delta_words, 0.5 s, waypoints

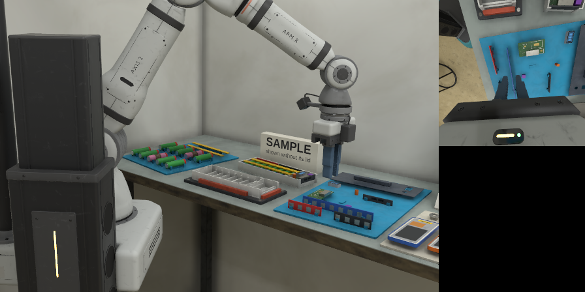R 256 340 1123, -1 100 0, 66 0 75, 16. Camera 1257, 0 25 97, 100 -1 0

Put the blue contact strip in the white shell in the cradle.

R right 14 down 16 near 18 ccw 4
